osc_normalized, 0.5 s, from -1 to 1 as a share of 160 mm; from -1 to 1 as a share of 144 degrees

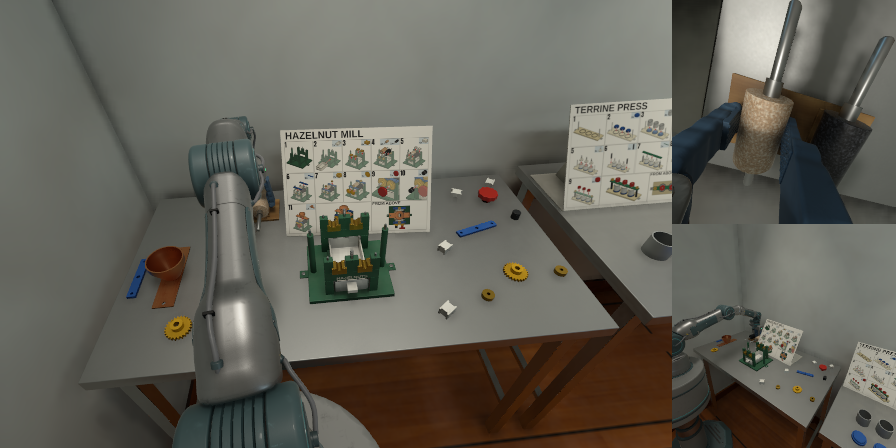R 789 107 35, 1 0 -100, -1 100 0, 51. Base. Camera -79 -86 713, 74 -6 -67, -10 -100 -2

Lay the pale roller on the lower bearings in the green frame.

[-0.175, -0.067, 0.555, -0.001, -0.001, -0.001, 0.08, 0.000, 0.000, 0.000]
